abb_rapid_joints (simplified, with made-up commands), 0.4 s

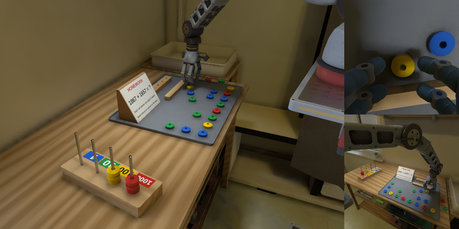R joints 26 83 49 0 48 -117, 820 -323 58, -1 0 -100, -2 100 0, 36, tips 19 -26 147, 18 26 147, -18 26 147, -18 -26 147. Torso joints 578. Base. Camera 178 822 587, 48 -73 -49, -83 -55 1
MoveAbsJ [26.2,82.8,49.4,-0.1,48.1,-117.4], v10, fine, tool0;
g_MoveTo 36.0;
Set_thumb [18.8,-25.8,146.7];
Set_index [18.4,26.2,146.8];
Set_middle [-18.4,26.0,146.9];
Set_ring [-18.4,-26.2,146.6];
Set_torso [578.2];
Set_base [0.0,0.0,0.0];

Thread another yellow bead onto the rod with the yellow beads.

MoveAbsJ [26.1,86.9,45.2,-0.1,48.1,-117.1], v80, fine, tool0;
g_MoveTo 21.8;
Set_thumb [18.8,-17.8,146.7];
Set_index [18.4,18.5,146.8];
Set_middle [-18.4,17.0,146.9];
Set_ring [-18.4,-18.6,146.6];
Set_base [0.0,0.1,0.0];
